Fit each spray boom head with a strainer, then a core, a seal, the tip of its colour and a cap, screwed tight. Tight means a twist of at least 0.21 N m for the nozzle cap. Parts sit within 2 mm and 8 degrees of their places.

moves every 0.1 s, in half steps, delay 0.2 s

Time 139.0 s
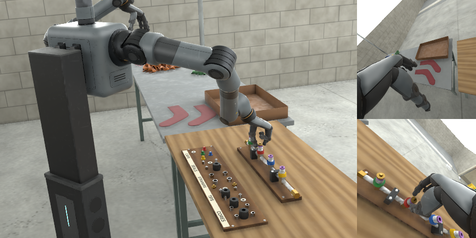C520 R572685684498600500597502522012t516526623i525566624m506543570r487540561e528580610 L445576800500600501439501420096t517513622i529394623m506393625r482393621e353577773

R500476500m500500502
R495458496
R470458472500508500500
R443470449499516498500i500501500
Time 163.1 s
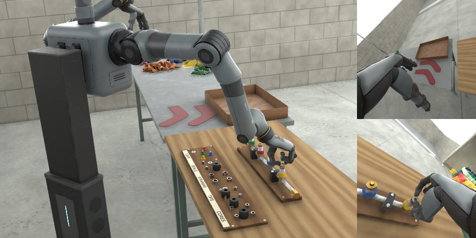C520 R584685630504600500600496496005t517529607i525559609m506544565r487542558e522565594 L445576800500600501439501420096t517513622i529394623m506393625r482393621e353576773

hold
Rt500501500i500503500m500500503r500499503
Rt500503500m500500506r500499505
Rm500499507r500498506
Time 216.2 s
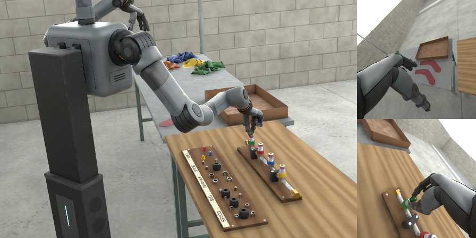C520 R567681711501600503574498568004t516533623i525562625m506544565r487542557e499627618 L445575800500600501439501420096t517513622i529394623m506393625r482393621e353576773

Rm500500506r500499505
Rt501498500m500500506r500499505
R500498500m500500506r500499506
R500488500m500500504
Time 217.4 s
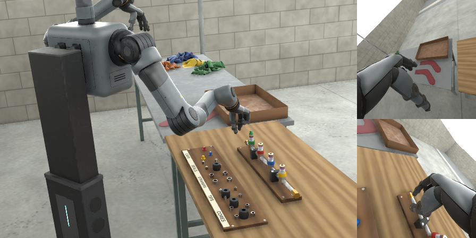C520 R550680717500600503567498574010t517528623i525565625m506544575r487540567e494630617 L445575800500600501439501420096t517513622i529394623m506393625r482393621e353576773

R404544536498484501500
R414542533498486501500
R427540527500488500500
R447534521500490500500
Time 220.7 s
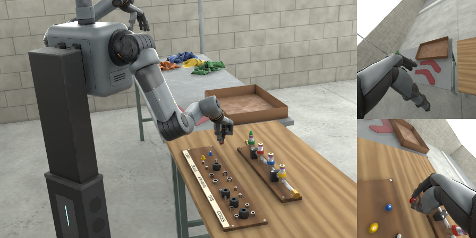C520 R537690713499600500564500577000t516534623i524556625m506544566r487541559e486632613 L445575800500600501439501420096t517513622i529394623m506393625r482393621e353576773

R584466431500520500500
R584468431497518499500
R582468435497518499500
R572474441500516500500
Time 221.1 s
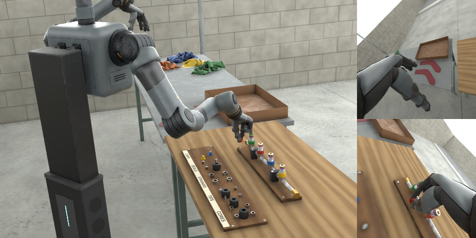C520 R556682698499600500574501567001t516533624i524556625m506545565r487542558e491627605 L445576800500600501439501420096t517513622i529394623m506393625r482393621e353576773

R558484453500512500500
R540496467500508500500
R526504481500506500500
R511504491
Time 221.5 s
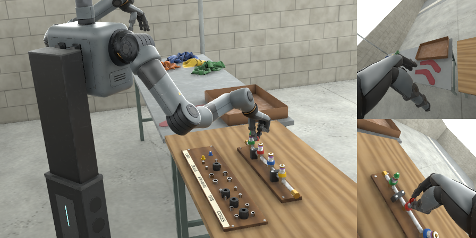C520 R571678686498600500581502558001t516533624i524556625m506545565r487542558e495622601 L445575800500600501439501420096t517513622i529394623m506393625r482393621e353576773

R503502498499502498500
hold
hold
hold
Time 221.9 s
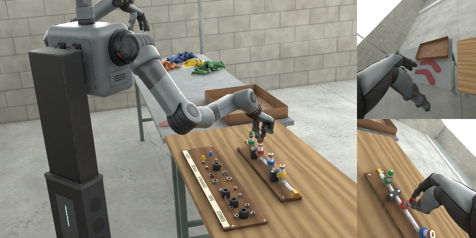C520 R574678684499600500582501557001t516533624i524556625m506545565r487542558e496622602 L445575800500600501439501420096t517513622i529394623m506393625r482393621e353576773

R498504501
R498510501
R500512500
R500510500t503508497i499493498
hold
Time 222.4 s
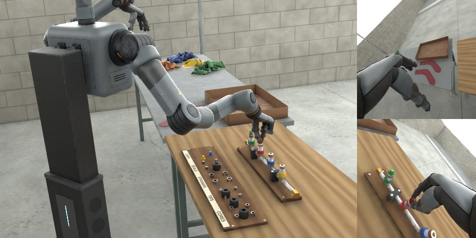C520 R573679684499600500582501556001t516533624i524556625m506545565r487542558e496623602 L445575800500600501439501420096t517513622i529394623m506393625r482393621e353576773

hold
hold
Rt502505499i499494498
Rt501502500i500498500
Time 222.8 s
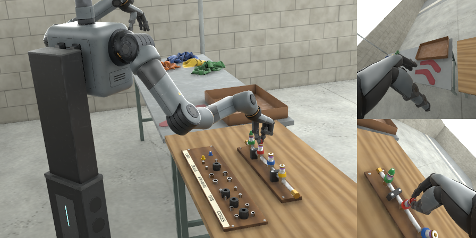C520 R573680684499600500582501557000t516534623i524556625m506545565r487542558e496623602 L445575800500600501439501420096t517513622i529394623m506393625r482393621e353576773

Rt500499500i500501500
Rt500499500i500502500
Rt500498500i500502500
Rt500498500i500503500
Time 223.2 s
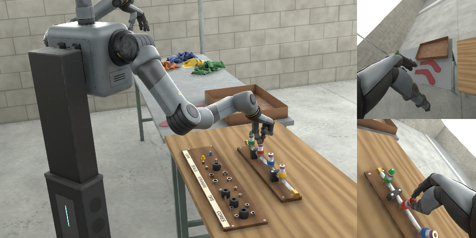C520 R573680684499600500582501557002t516532624i524557626m506545565r487542558e496623602 L445575800500600501439501420096t517513622i529394623m506393625r482393621e353576773

Rt501495500i501508500m500500502r500500501
Ri501509499m500499505r500499505
Ri501506500m500499507r500498506
Rt500499500i500501500m500499507r500499505
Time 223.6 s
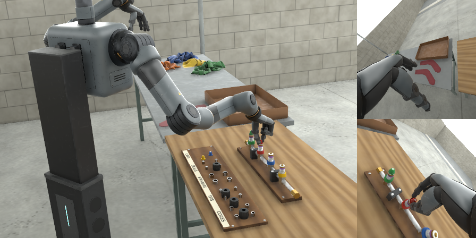C520 R573681684499600500582501557006t516530624i525561625m506545565r487542558e496623602 L445575800500600501439501420096t517513622i529394623m506393625r482393621e353576773

Rm500500505r500499504
Rr500500503
R500496500t500501500
R497478502500498500500m500500501
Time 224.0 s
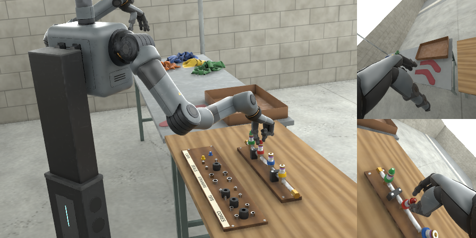C520 R573681684499600500582501557011t517527624i525566625m506543573r487540565e496623602 L445575800500600501439501420096t517513622i529394623m506393625r482393621e353576773

R487466506
R456482524500492500500
R426508544500486500500
R409528555500484500500
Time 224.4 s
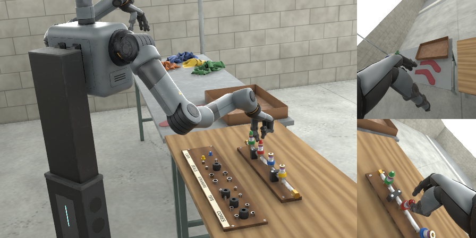C520 R572677685499600500582501557010t517528624i525565625m506544575r487540567e496622601 L445575800500600501439501420096t517513622i529394623m506393625r482393621e353576773

R404540558500482500500t500499500
R402544559500482500500
R404544558502482499500
R404542558502482499500
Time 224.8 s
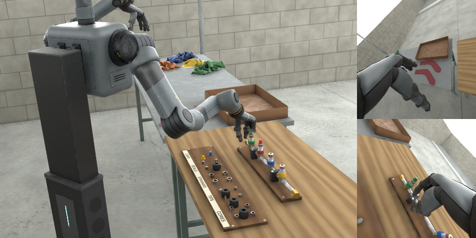C520 R554682696499600499575501567010t517528624i525565625m506544575r487540567e490626603 L445575800500600501439501420096t517513622i529394623m506393625r482393621e353576773

R407542556500482500500e475518524
R419540548500484500500e481516522
R434538538500488500500e480514520
R455532527501492502500
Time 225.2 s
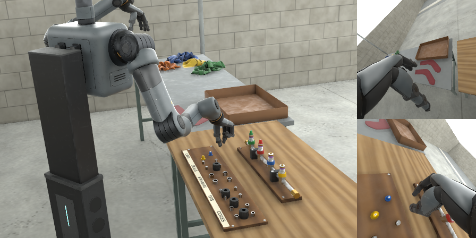C520 R532691709500600500565500576011t517527624i525565625m506544575r487540567e483632607 L445575800500600501439501420096t517513622i529394623m506393625r482393621e353576773

R477524515
R489514505500498500500
R498504501
hold
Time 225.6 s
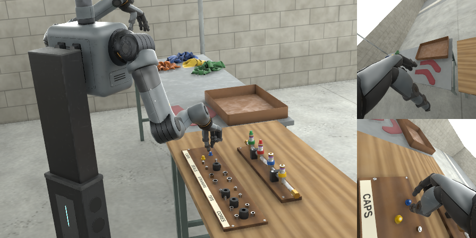C520 R522698715500600500560501580011t517527624i525565625m506544575r487540567e479634611 L445576800500600501439501420096t517513622i529394623m506393625r482393621e353576773

hold
hold
R503512498
R504524499503502501500t500503500i500496500
R503526501t500505500i500494500
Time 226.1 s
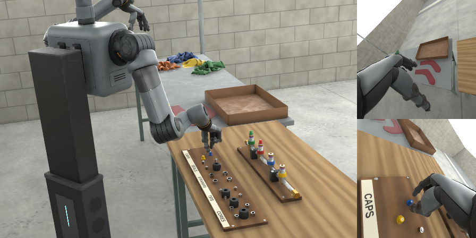C520 R521699715500600500559500581011t517527624i525565625m506544575r487540567e479634612 L445575800500600501439501420096t517513622i529394623m506393625r482393621e353576773

R502520499500500500500t500505500
R500512500t500505500i500494500
Rt500504500i500494500
Rt500504500i500494500
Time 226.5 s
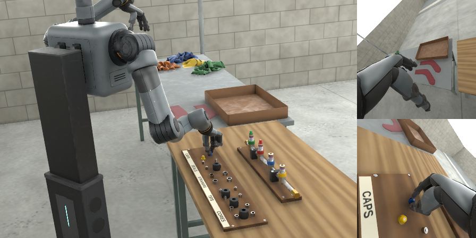C520 R522704715500600500560500580005t517531624i525560625m506544575r487540567e478635613 L445575800500600501439501420096t517513622i529394623m506393625r482393621e353576773

Ri500496498
Rt501507498i500493497m500500497r500500497
hold
Rt501508498i499492498m500500497r500500497
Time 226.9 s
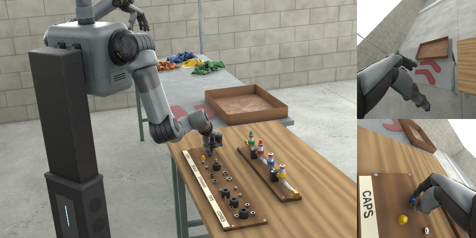C520 R522704715500600501560500580001t516532624i524557626m506544575r487540567e478635613 L445575800500600501439501420096t517513622i529394623m506393625r482393621e353576773

Rt501506499i499494499m500500497r500500497
R501496497m500500497
R510478489500502500500r500501498
R523458477500506500500
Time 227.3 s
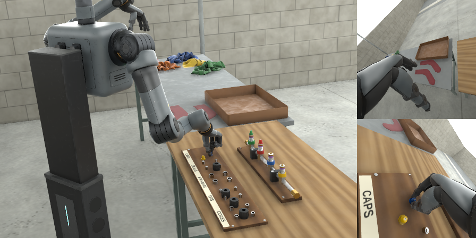C520 R522704715500600500560500580000t516533624i524556626m506544571r487540563e478635613 L445575800500600501439501420096t517513622i529394623m506393625r482393621e353576773

R548452452500514500500
R570456428500518500500
R579462417500520500500
R581464416500522500500
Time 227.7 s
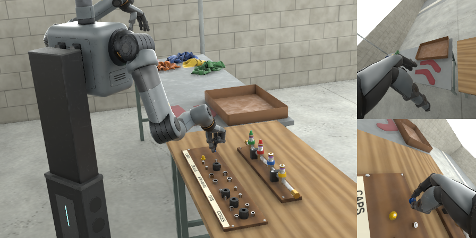C520 R528697709500600500564500577000t516533624i524557626m506544569r487541561e479633608 L445576800500600501439501420096t517513622i529394623m506393625r482393621e353576773

R581466416500522500500
R581466416500522500500e517470460
R583466415500522500500e519470464
R583466415499522498500e515472469
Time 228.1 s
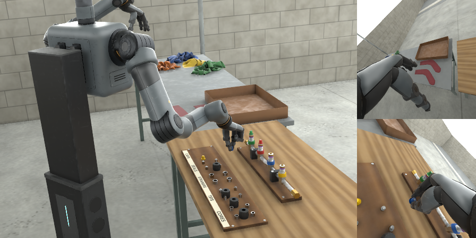C520 R546689691500600501576500565000t516533624i524557626m506544569r487541561e482627598 L445575800500600501439501420096t517513622i529394623m506393625r482393621e353576773

R581466416499522498500t503506498
R579468417500522500500
R571474425500520500500
R559482437497516499500
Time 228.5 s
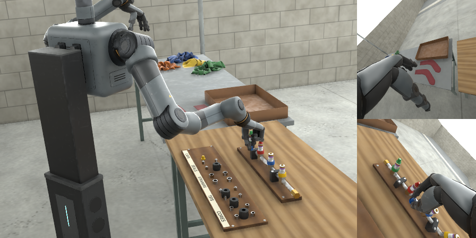C520 R564681672500600501586499552000t516533624i524557626m506544569r487541561e486621590 L445575800500600501439501420096t517513622i529394623m506393625r482393621e353576773

R541494457497510499500
R524504475500506500500
R511506488
R503502498499502498500
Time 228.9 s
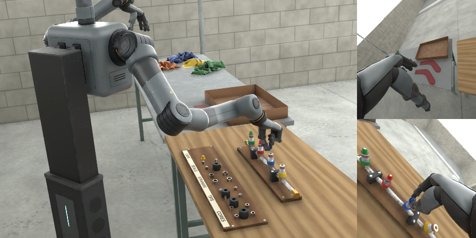C520 R577677658500600500591500541000t517533624i524557626m506544569r487541561e489617588 L445575800500600501439501420096t517513622i529394623m506393625r482393621e353576773

R500500500
hold
hold
R499504498507500496500
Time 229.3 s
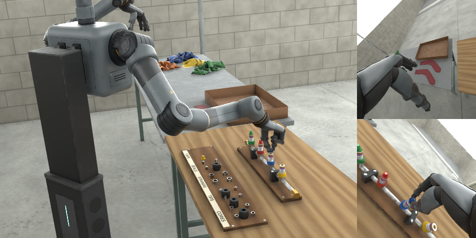C520 R579678657500600500592500539000t517533624i524557626m506544569r487541561e489617589 L445575800500600501439501420096t517513622i529394623m506393625r482393621e353576773

R498508497512500490500
R498512497509500492500
R497512499
R498508501
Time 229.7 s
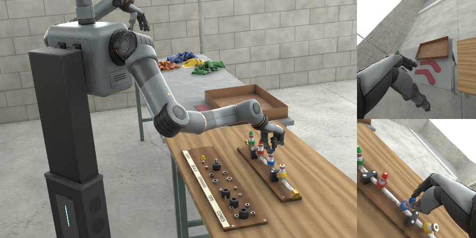C520 R579679656505600506592494539000t517533624i524557626m506544569r487541561e486618588 L445575800500600501439501420096t517513622i529394623m506393625r482393621e353576773

hold
Rt501505499i499493497
hold
R500502500
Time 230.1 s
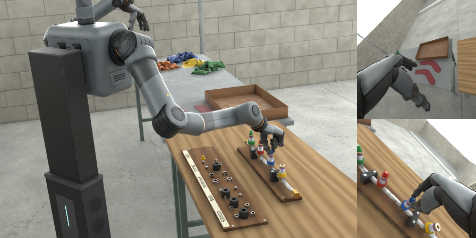C520 R579680656505600506592493539000t517533624i524557626m506544569r487541561e485619588 L445575800500600501439501420096t517513622i529394623m506393625r482393621e353576773

hold
Rt501504499i500495498
Rt501501500i500498500
Rt500499500i500501500
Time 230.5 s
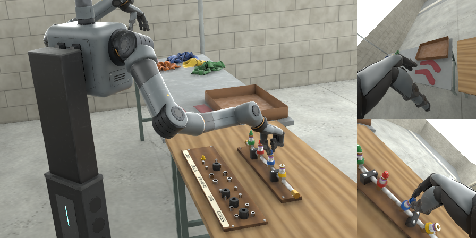C520 R579681656505600506592493539000t517533624i524556625m506544569r487541561e485619588 L445575800500600501439501420096t517513622i529394623m506393625r482393621e353576773

Rt500498500i500501500
Rt500498500i500502500
Rt500497500i500502500
Rt500494500i500507500m500500501r500500501
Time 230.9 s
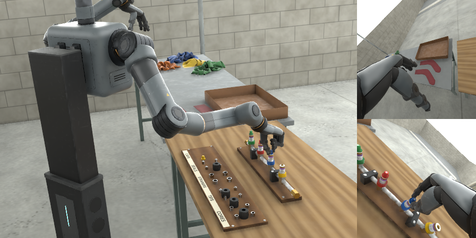C520 R579681656505600506592493539002t516532624i524558626m506544569r487541561e485619588 L445575800500600501439501420096t517513622i529394623m506393625r482393621e353576773

Rt501493500i501509499m500500503r500499503
Rt500496500i500506499m500500504r500499504
Rt500501500i500502500m500500504r500499504
Rt500502500i500499500
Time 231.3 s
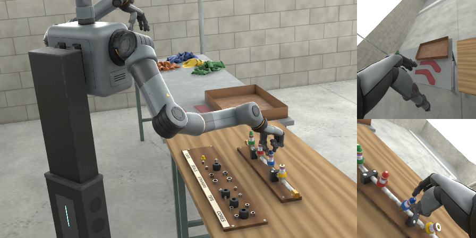C520 R579681656505600506592493539012t517526624i525565625m506543571r487541563e485619588 L445575800500600501439501420096t517513622i529394623m506393625r482393621e353576773

Rm500500502
R500496500r500500501
R498478501
R492464505500498500500
R464476526500492500500
